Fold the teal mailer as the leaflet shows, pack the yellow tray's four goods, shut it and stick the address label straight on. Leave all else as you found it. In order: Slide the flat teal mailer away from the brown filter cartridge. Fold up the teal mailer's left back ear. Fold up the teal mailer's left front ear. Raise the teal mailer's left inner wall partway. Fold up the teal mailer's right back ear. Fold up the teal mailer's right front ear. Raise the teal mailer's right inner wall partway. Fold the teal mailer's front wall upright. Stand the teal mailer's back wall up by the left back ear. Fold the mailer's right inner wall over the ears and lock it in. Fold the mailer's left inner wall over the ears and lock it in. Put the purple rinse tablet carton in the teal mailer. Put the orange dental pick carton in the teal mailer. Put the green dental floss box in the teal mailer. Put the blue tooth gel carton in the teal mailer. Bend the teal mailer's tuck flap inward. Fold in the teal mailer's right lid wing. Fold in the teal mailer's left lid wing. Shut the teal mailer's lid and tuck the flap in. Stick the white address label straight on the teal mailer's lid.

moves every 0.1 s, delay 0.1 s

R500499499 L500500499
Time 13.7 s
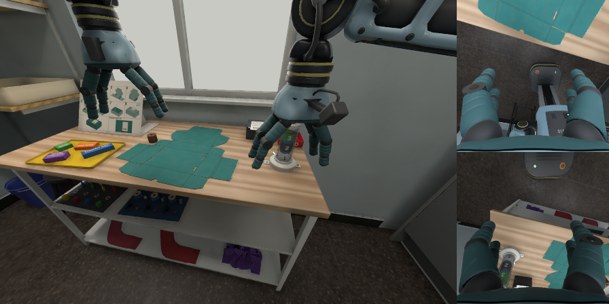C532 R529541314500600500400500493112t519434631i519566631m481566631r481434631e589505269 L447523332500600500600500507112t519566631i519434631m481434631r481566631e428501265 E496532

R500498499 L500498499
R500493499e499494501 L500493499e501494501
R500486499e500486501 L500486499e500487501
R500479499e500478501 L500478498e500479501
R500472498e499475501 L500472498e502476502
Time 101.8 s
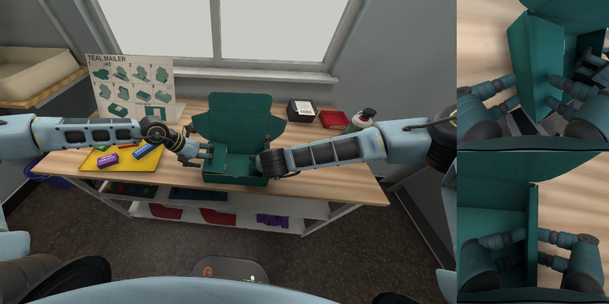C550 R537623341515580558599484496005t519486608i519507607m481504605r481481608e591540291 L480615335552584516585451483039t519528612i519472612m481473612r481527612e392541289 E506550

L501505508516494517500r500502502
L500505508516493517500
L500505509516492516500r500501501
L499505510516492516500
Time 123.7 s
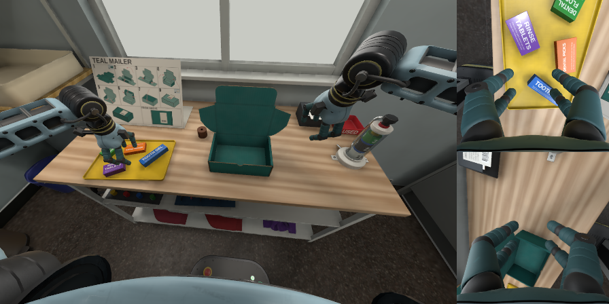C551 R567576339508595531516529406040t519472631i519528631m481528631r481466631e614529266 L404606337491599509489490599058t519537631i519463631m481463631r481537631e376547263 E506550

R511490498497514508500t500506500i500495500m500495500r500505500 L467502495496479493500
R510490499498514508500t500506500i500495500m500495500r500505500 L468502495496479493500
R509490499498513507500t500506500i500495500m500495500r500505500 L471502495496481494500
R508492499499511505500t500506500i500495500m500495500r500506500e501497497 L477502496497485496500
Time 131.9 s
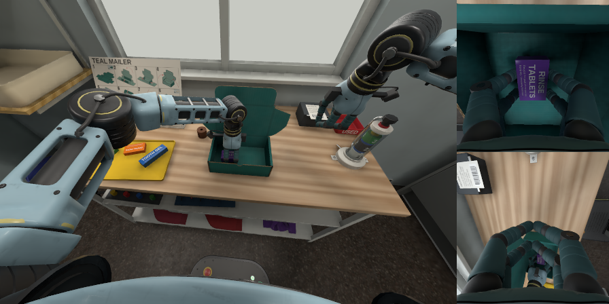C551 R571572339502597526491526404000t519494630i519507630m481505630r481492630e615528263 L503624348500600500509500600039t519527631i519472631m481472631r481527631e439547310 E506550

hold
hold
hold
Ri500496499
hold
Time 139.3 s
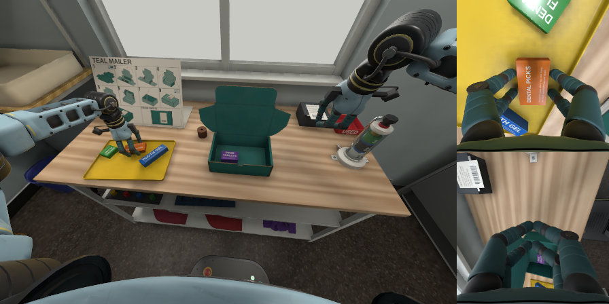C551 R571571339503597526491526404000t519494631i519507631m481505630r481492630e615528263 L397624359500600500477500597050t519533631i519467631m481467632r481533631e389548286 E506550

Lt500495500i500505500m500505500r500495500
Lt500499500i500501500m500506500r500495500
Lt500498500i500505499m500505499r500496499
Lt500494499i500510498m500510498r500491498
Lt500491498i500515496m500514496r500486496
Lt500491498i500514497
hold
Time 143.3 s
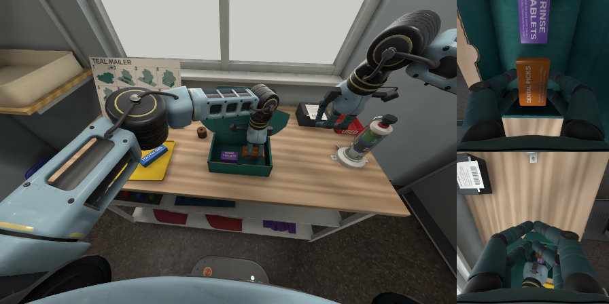C551 R571572339502597526491526404000t519494630i519507630m481505630r481492630e615528263 L524617346500600499509500600042t519529631i519471631m481471631r481529631e459548308 E506550

L499518499
hold
L498502499
hold
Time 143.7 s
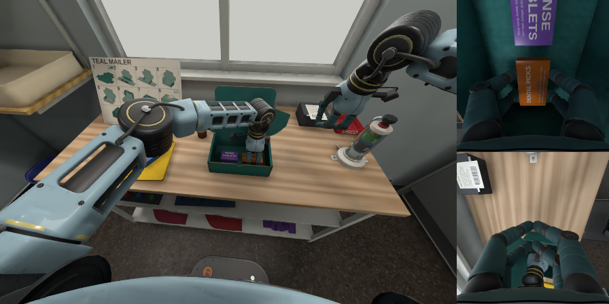C551 R571572339502597526491526404000t519494630i519507630m481505630r481492630e615528263 L524624346500600500509500600042t519529631i519471631m481471631r481529631e459551308 E506550

hold
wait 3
L497499499
hold
hold
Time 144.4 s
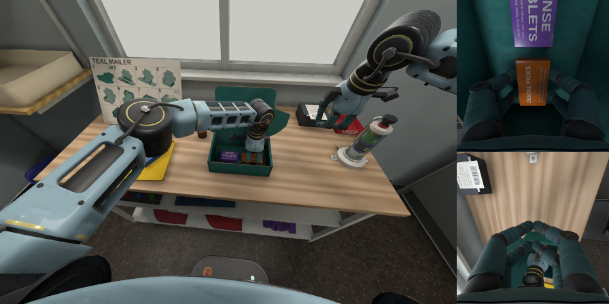C551 R571572339502597526491526404000t519494630i519507630m481505630r481492630e615528263 L523624346500600500509500600042t519529631i519471631m481471631r481529631e459550308 E506550

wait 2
Lt500496499i500507499m500506499r500493499
Lt500499500i500499500m500499500r500499500
Lt500502500i500498500m500498500r500502500
Lt500504500i500496500m500496500r500504500
Lt500505500i500497500m500497500r500505500
Li500497500m500497500
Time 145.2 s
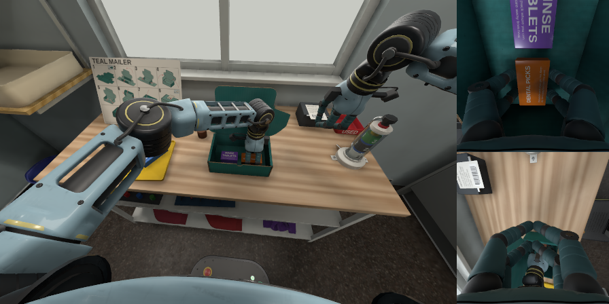C551 R571572339502597526491526404000t519494630i519507630m481505630r481492630e615528263 L523624346500600500509500600048t519532631i519468631m481468631r481532631e458550308 E506550

hold
hold
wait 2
L499481499t500504500i500496500m500496500r500504500
L499462499
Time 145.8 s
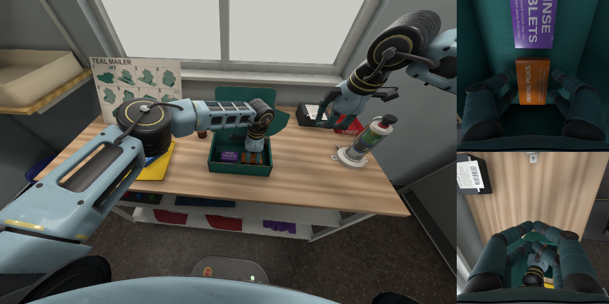C551 R571572339502597526491526404000t519494630i519507630m481505630r481492630e615529263 L523624346500600500509500600053t519534631i519465631m481466631r481535631e458550308 E506550

L498448499
L495447499
L485455500500501500500
L472466501e474478501
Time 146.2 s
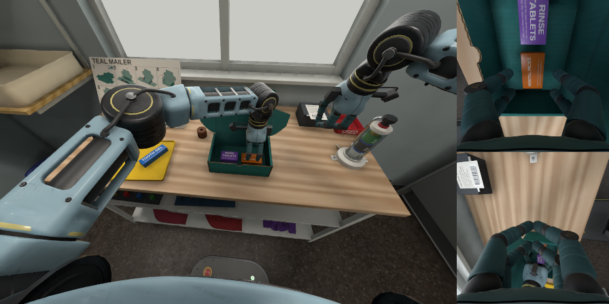C551 R571572339502597526491526404000t519494630i519507630m481505630r481492630e615529263 L522607346501600501509499600060t519538631i519462631m481462631r481538631e455541308 E506550

L455480502499502500500
L442489502499502500500
L435495502499503501500
L432497502500503501500
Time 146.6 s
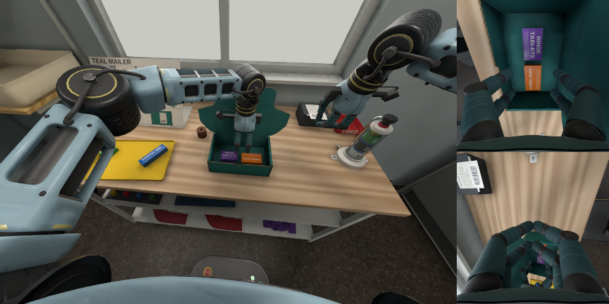C551 R571571339502597526491526404000t519494630i519507630m481505630r481492630e615528263 L507600347501600500511499599060t519538631i519462631m481462631r481538631e438535308 E506550

L432498502499503501500
L432498502499503500500
L432499503
L432500503500503501500
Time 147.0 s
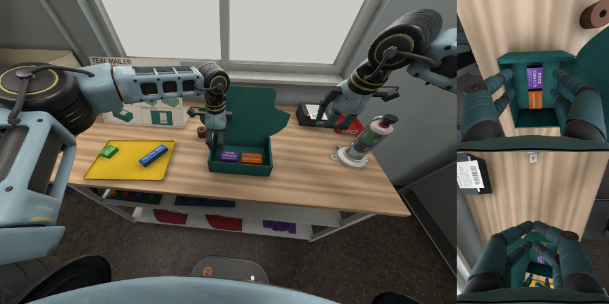C551 R571571339502597526491526404000t519494630i519507630m481505630r481492630e615528263 L485599348501600500515500599060t519538631i519462631m481462631r481538631e418535304 E506550

L432501503500503501500
L433501503500503501500e459502478
L433502503499503501500
L433503503499503501500
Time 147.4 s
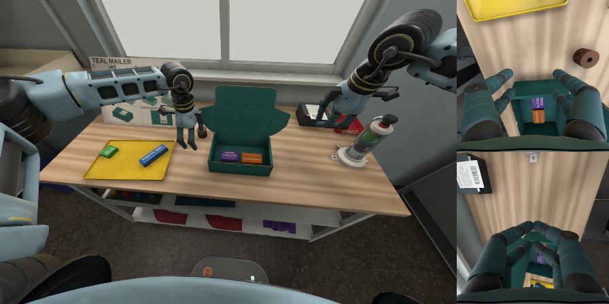C551 R571571339502597526491526404000t519494630i519507630m481505630r481492630e615528263 L461599349501600500518499598060t519538631i519462631m481462631r481538631e403536296 E506550

L433505503500504501500
L433506504500504501500
L434506504500504501500
L434506504500504500500
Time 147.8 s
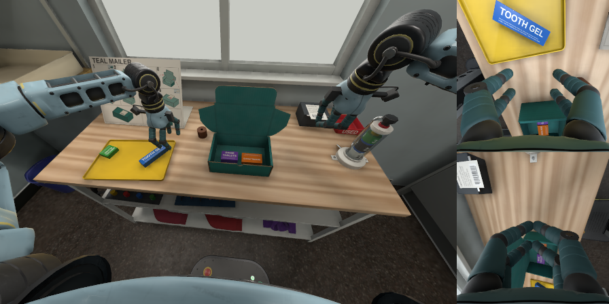C551 R571571339502597526491526404000t519494630i519507630m481505630r481492630e615528263 L438601351501600500523500597060t519538631i519462631m481462631r481538631e392539288 E506550

L434505503500504500500
L434505503500504501500e485504482
L434505503500504501500
L435505504500504501500
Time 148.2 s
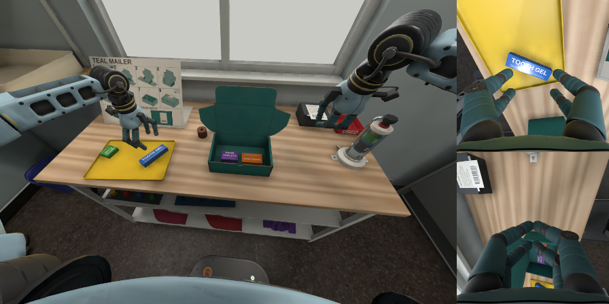C551 R571571339502597526491526404000t519494630i519507630m481505630r481492630e615528263 L416603352501600500528500596060t519538631i519462631m481462631r481538631e386542281 E506550

L435506504500504501500
L434506504501504501500
L434506504501504501500
L435505503501503501500
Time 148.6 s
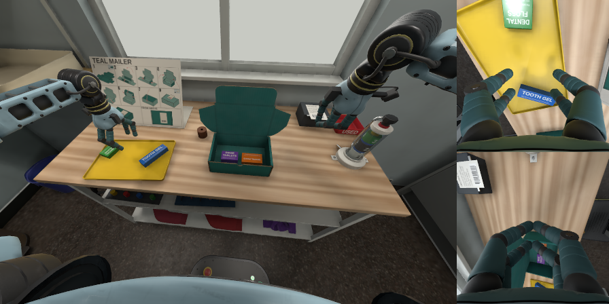C551 R571572339503597526491526404000t519494630i519507630m481505630r481492630e615528263 L393605354501600500532500595060t519538631i519462631m481462631r481538631e384544278 E506550

L442505503500503501500
L452504503500503501500
L469504502
L485503501
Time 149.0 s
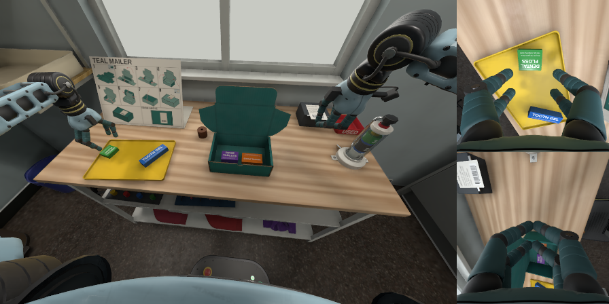C551 R571571339503597526491526404000t519494630i519507630m481505630r481492630e615528263 L373607355502600499536500593060t519538631i519462631m481462631r481538631e385546280 E506550

hold
hold
hold
Rm500497499
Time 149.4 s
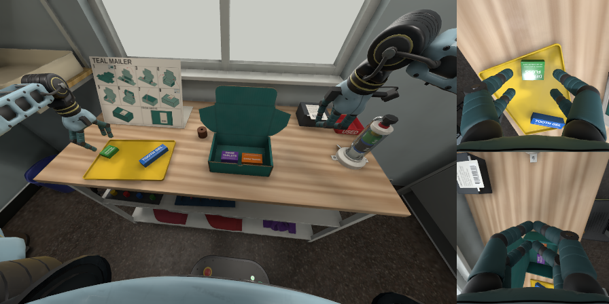C551 R571571339503597526491526404000t519494630i519507630m481505630r481492630e615528263 L371608355501600499536500593060t519538631i519462631m481462631r481538631e385546281 E506550

hold
L502499499
hold
L502499499
hold
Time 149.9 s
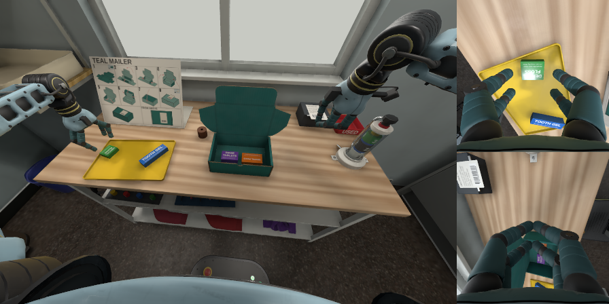C551 R571571339503597526491526404000t519494630i519507630m481505630r481492630e615528264 L371608356501600500536500593060t519538631i519462631m481462631r481538631e385546281 E506550

hold
L502513498500499500500
L502526498
L502532498
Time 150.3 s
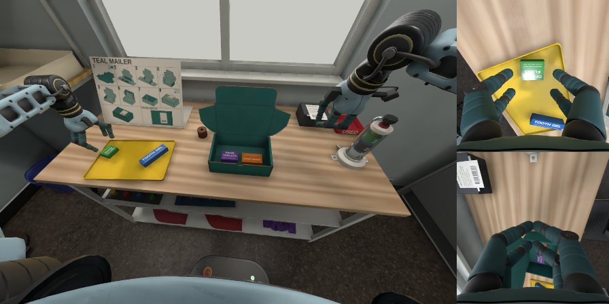C551 R571571339503597526491526404000t519494630i519507630m481505630r481492630e615528264 L371612355501600499535500593060t519538631i519462631m481462631r481538631e385547281 E506550

L502529499501499500500
L502525499
L501521499
L501514499
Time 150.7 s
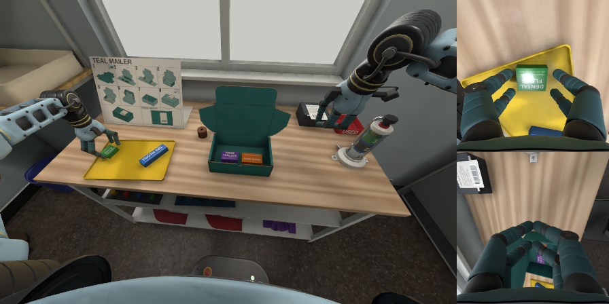C551 R571571339503597526491526404000t519494630i519507630m481505630r481492630e615528263 L372622355501600500535500594060t519538631i519462631m481462631r481538631e386550282 E506550

hold
hold
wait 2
Lt500495500i500505500m500505500r500495500
hold
